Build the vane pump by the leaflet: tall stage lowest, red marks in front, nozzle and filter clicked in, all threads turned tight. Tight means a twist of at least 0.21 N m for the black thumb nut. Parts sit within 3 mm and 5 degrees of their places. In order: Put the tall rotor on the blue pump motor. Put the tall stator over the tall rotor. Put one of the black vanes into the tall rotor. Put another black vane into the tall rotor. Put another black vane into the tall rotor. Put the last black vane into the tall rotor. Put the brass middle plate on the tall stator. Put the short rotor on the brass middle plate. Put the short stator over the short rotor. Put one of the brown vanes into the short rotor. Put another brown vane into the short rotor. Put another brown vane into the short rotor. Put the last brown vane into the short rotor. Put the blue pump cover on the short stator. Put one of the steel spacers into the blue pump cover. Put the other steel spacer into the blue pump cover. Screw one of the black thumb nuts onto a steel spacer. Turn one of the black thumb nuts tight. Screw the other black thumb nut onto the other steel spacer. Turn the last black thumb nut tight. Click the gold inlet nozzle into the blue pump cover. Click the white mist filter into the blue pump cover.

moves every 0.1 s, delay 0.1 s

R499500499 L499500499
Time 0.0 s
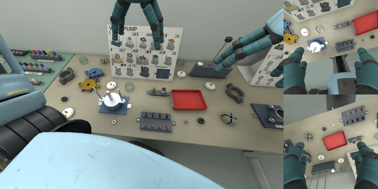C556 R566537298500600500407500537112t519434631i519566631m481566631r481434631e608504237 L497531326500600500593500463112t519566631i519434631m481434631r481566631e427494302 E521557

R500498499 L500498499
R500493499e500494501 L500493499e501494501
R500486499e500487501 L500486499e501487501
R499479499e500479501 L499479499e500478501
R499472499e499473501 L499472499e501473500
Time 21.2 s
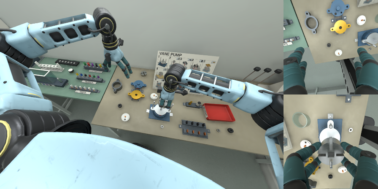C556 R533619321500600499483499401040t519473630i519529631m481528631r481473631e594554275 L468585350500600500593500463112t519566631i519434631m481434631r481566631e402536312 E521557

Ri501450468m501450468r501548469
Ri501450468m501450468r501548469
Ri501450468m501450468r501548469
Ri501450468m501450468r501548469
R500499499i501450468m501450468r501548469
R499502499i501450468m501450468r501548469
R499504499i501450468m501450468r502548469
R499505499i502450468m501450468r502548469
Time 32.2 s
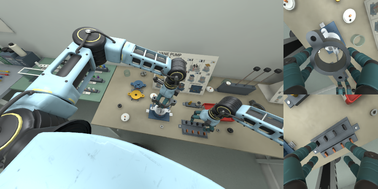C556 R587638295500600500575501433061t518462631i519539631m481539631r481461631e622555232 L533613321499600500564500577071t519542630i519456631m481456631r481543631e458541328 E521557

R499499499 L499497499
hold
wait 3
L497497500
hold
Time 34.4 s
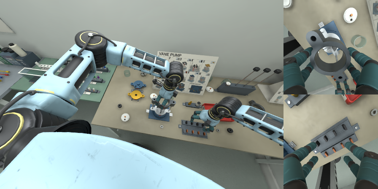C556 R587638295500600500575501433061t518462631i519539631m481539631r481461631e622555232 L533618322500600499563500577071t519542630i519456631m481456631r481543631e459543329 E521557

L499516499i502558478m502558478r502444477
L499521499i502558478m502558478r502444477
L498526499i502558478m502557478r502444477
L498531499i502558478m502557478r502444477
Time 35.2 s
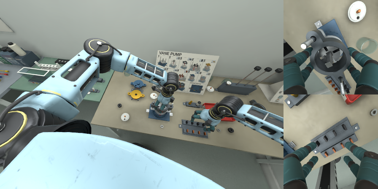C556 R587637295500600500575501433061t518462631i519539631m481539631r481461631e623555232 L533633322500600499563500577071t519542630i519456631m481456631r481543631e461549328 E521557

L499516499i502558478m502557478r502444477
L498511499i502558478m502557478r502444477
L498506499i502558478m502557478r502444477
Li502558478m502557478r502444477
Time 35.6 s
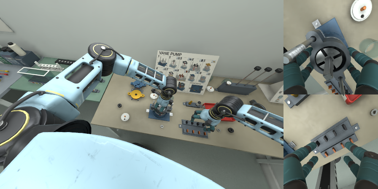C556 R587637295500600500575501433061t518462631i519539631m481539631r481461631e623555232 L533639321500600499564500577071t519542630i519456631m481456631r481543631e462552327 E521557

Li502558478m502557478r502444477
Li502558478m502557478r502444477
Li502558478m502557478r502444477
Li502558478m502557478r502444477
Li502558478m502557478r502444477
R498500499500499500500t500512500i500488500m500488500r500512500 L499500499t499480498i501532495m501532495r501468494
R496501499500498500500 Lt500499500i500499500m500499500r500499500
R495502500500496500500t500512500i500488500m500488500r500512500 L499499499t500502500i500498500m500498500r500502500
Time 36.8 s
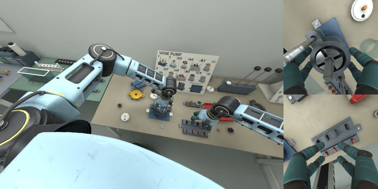C556 R585638295500600500579500438024t518481631i519521631m481521631r481479631e622555234 L533639322501600499564500577084t519550631i519449631m481450631r481549631e463553328 E521557

R490507501500485500500t500503500i500496500m500496500r500504500 L498460499t499501500r500502500
R489507501500484500500t500511497i500485495m500485495r500515495 L497447501i500502500m500501500
R489508501500482500500t500521490i500471483m500471483r500529483 L495437503t500498501m500501500
R488508501500482500500t500505498i500492497m500492497r500508497 L489437511i500501500
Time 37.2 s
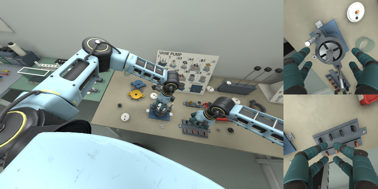C556 R582640296500600500587500451006t518488629i519510629m481510629r481490629e622556236 L533627322501600500563500577090t518553631i519447631m481447631r481553631e461548328 E521557

R488508501500482500500t500492503i500510504m500509504r500490504 L478446523
R488508500500483500500t500491504m500511505 L467465536
R489508500500485500500t500494503m500508504 L459488545
R490507501500487500500i500505502r500496502 L454507549500500501500
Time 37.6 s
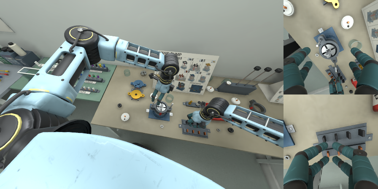C556 R579643296500600500595500468011t518485630i519512630m481513630r481487630e620558239 L527612329501600500564500577088t519552631i519448631m481447631r481553631e453540330 E521557

R491506501500488500500 L454521551
R492505501501490500500 L454528550
R493505500501492500500 L454532549
L455534549e478513498
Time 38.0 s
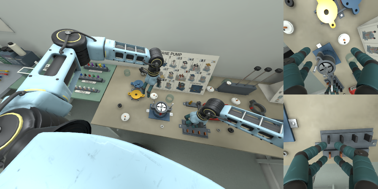C556 R577645296500600500598500480015t518485631i519515631m481515631r481484631e620559241 L514618344500600499564500577088t519552631i519448631m481447631r481553631e442542330 E521557

R496502499500497500500 L455535549
L456535548
L457534547
L461530541
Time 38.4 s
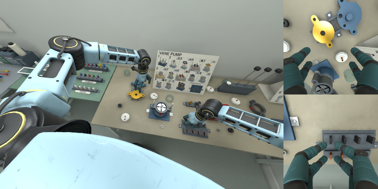C556 R576646296500600500599500483015t518485631i519515631m481515631r481484631e619559242 L501628359500600499564501577088t519552631i519448631m481447631r481553631e435547329 E521557

L468525534
L478517523
L487509513
hold
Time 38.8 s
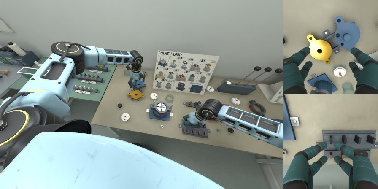C556 R576646296500600500599500483015t518485631i519515631m481515631r481484631e619559242 L491636369500600499564501577088t519552631i519448631m481447631r481553631e434551328 E521557

hold
hold
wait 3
R499500500 L501499499
hold
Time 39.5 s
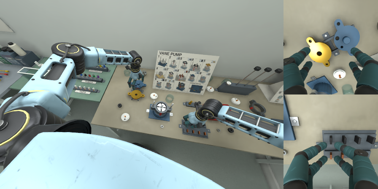C556 R576646296500600500599500483015t518485631i519515631m481515631r481484631e619559242 L490637371500600500563500577088t519552631i519448631m481447631r481553631e433552328 E521557

hold
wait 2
R500505499500499500500
R500511499500498500500
R500516499
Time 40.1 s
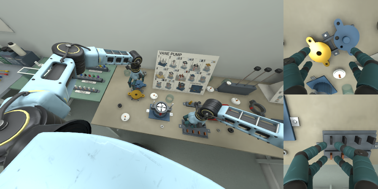C556 R576647297500600500599500484015t518485631i519515631m481515631r481484631e619560242 L491637371500600500563500577088t519552631i519448631m481447631r481553631e434552328 E521557

R500517499
R500513499
hold
hold
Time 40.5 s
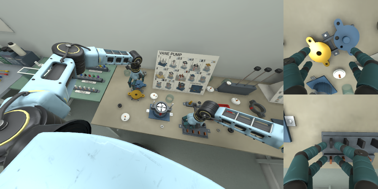C556 R576651297500600500599500485015t518485631i519515631m481515631r481484631e618562243 L491637371500600500563500577088t519552631i519448631m481447631r481553631e433552328 E521557

hold
hold
Rt500505500i500496500m500494500r500505500
hold
Rt500505500i500496500m500494500r500505500
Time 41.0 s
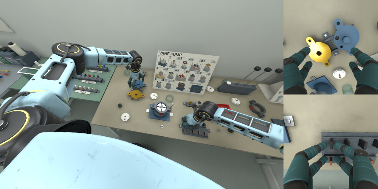C556 R576652297500600500599500485014t518485631i519515631m481515631r481485631e618562243 L491637371500600500563500577088t519552631i519448631m481447631r481553631e434552328 E521557

Rt500505500i500495500m500494500r500506500
Rt500505500m500494500r500505500
Rt500506500i500495500r500505500
Rt500503498i500495498m500495498r500504498
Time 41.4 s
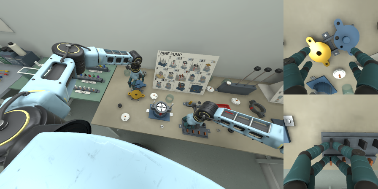C556 R576652297500600500599500485004t518491632i519511631m481507632r481492631e618562243 L491637371500600500563500577088t519552631i519448631m481447631r481553631e434552328 E521557

Rt500508495i500486493m500487493r500513493
Rt500513492i500477487m500479487r500521488
Rt500515492i500476487m500478486r500522487
R500499499
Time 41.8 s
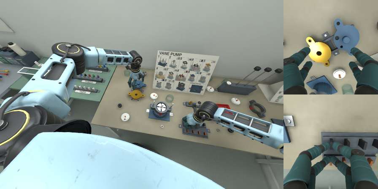C556 R576652297500600500599500485001t518493631i519509631m481505631r481494630e618562243 L491637371500600500563500577088t519552631i519448631m481447631r481553631e434552328 E521557

R500495499
R500491499
R500486499
R499482500
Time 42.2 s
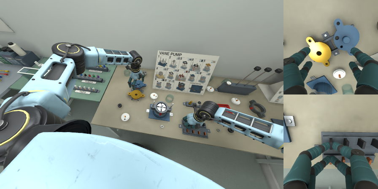C556 R576651297500600500599500485000t518493630i519509631m481504630r481494630e618562243 L491637371500600500563500577088t519552631i519448631m481447631r481553631e434552328 E521557

R495473501
R490464504
R483453509e499482511
R476446513500501499500
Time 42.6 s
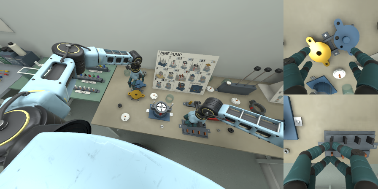C556 R574643297500600500599500485000t518493630i519509631m481504630r481494630e619559242 L490637371500600500563500577088t519552631i519448631m481447631r481553631e433552328 E521557

R470440517
R467438518
R464439519500501500500
R462441520
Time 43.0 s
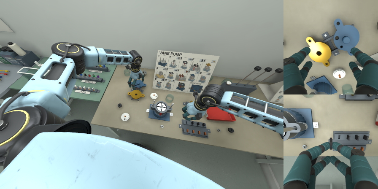C556 R566625303501600500599500484000t518493630i519509631m481504630r481494630e618553248 L491636371500600500563500577088t519552631i519448631m481447631r481553631e433552328 E521557

R457447524
R452456527499501500500
R446471531
R443488533500501500500e455495548
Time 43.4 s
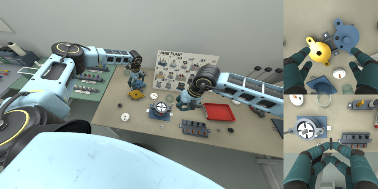C556 R553609310501600500599499483000t518493630i519509631m481504630r481494630e612547258 L491636371500600500563500577088t519552631i519448631m481447631r481553631e433552328 E521557

R447511530
R456532524501501501500
R471544515
R484548508501501501500
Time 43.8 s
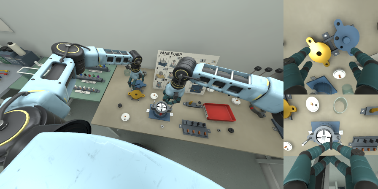C556 R538612319501600499598499482000t518493630i519509631m481504630r481494630e599547271 L491636370500600500563500577088t519552631i519448631m481447631r481553631e434552328 E521557

R494544503
R499537500
R501524499
R501514498
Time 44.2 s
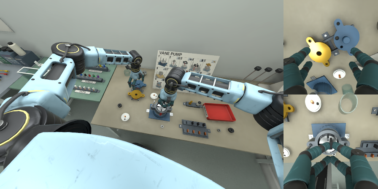C556 R535625321500600500598500482000t518493630i519509631m481504630r481494630e594554274 L491636370500600500564500577088t519552631i519448631m481447631r481553631e433552328 E521557

hold
hold
hold
hold
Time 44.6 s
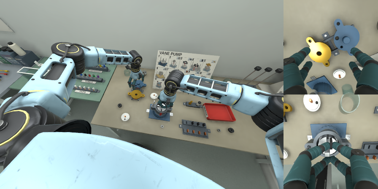C556 R535627321500600500598500482000t518493630i519509631m481504630r481494630e594555274 L491636370500600500563500577088t519552631i519448631m481447631r481553631e434552328 E521557

R500499499
hold
R498500499
R493503500500500499500
R491506500
R492507500
R496508499
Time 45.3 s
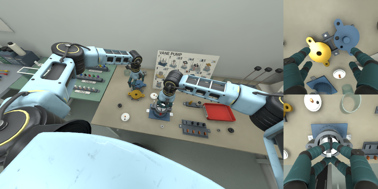C556 R534628321501600500598499482000t518493630i519509631m481504630r481494630e592556275 L491636371500600500563500577088t519552631i519448631m481447631r481553631e433552328 E521557

R499508498
R500509498
R500510498t500514493i500477486
R500510498
